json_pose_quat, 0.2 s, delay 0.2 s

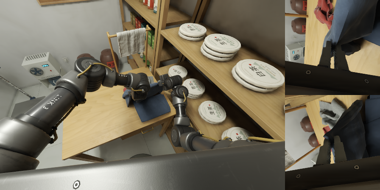R 671 -198 1009, 66 20 -73, -70 -21 -69, 9. L 607 17 1009, 66 19 -73, -70 -21 -68, 8. Base. Head -6 54. Camera 123 -7 1626, 58 -6 -81, -10 -100 0
{"right": {"position": [0.671, -0.198, 1.009], "rotation": [0.298, -0.745, 0.555, -0.219], "gripper": 0.009}, "left": {"position": [0.607, 0.017, 1.009], "rotation": [0.293, -0.746, 0.556, -0.222], "gripper": 0.008}, "base": [0.000, 0.000, 0.000], "head": [-0.098, 0.949]}

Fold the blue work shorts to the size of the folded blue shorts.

{"right": {"position": [0.668, -0.195, 1.042], "gripper": 0.006}, "left": {"position": [0.606, 0.019, 1.042], "gripper": 0.005}}
